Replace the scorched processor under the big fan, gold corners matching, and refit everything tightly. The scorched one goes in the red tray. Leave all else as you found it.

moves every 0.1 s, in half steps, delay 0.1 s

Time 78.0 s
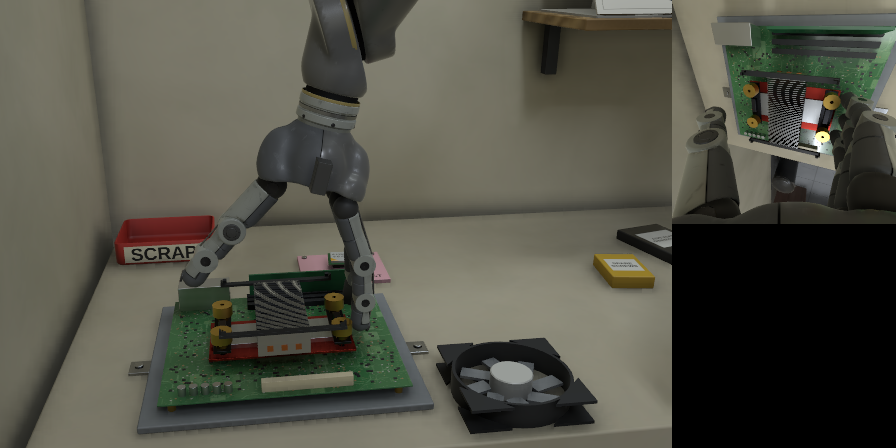C520 R485577419475597496596526512152t500407676i530584681m500589679r470584681e553454357

R469500480i500505498
R466500514
R472500527
R478498535m500494503
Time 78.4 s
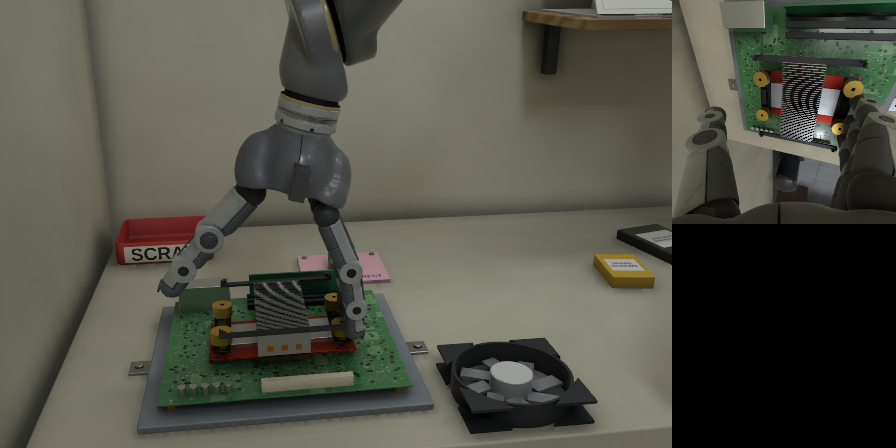C520 R480577413475597496596525511152t500407676i530596676m500596675r470596676e552456354

R484496540i500492504m500492504r500492504
R492496545i500487506m500493503r500487506
R506498540i500483507m500494502r500482508
R521500522i500483507m500496501r500481508
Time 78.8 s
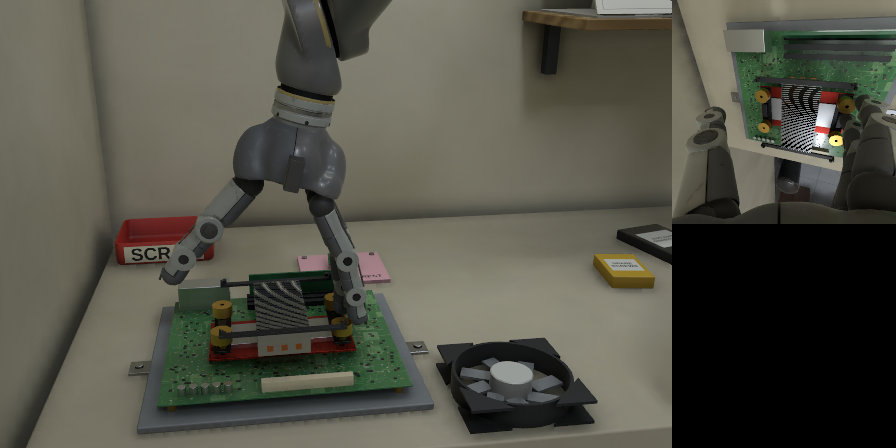C520 R479577420476597496596525510152t500407676i530597675m500590678r470598675e549457358

R529500496i500488505r500486506e517482493
R530500469i500498501r500495502
R510500449i500505499m500501500r500504499
R486498449i500507497m500503499r500506497
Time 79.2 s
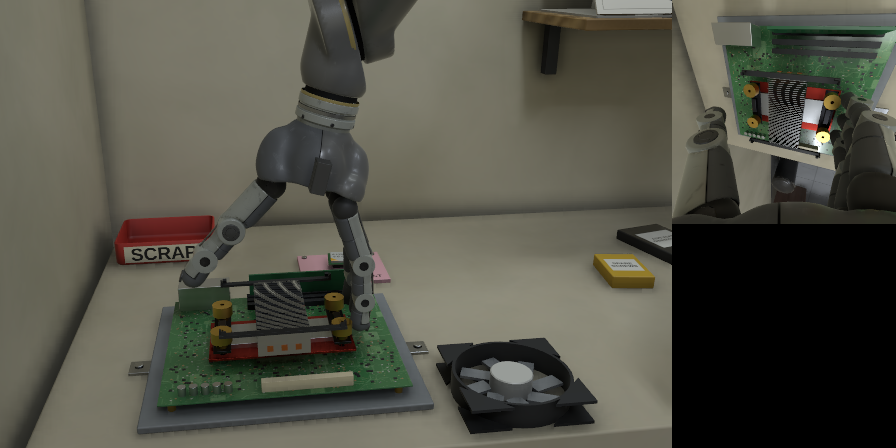C520 R485577417474597496596526513152t500407676i530584680m500587679r470584681e552454357

R469500480r500506497
R464500515m500502499
R472500527
R480498534m500494503r500497502
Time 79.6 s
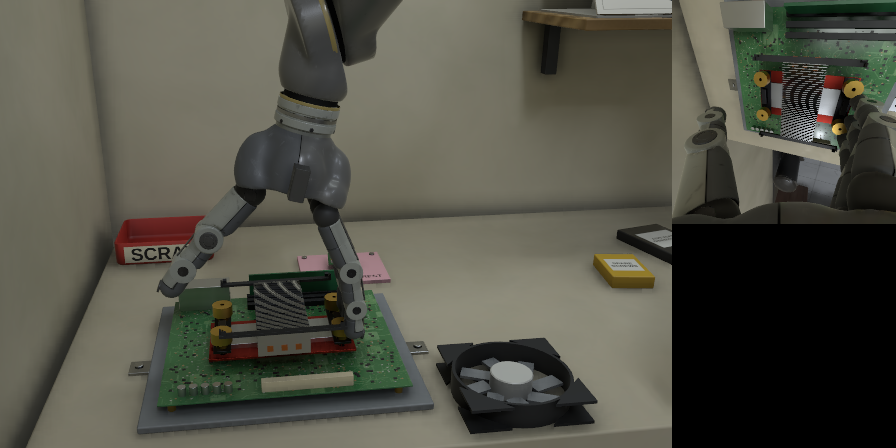C520 R480577413476597496596525511152t500407676i530596675m500596675r470596675e552456354

R484496540i500492504m500492504r500492504
R492496545i500488506m500492504r500487506
R504496541i500483508m500493503r500482508
R519500523i500483507r500481508
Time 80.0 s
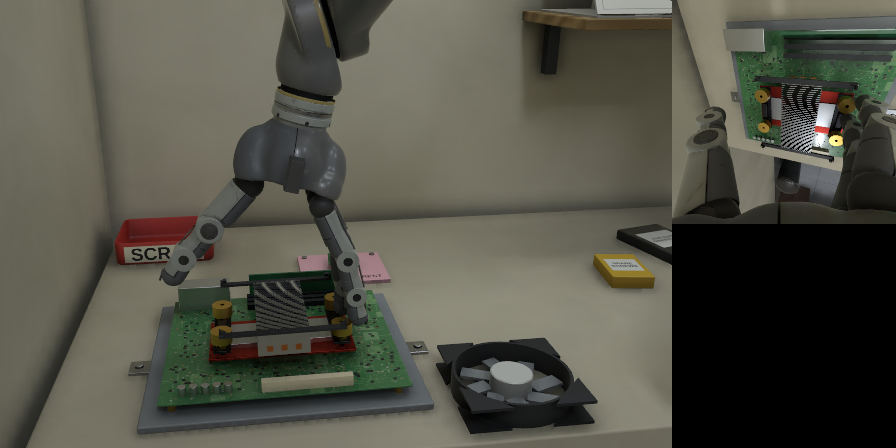C520 R479577420476597496596525510152t500407676i530597675m500590679r470599675e549458357

R531500495i500488505r500485506
R533500474i500497501r500495502
R521498475i500504498m500501499r500503499
R506500488i500507497m500503498r500506497
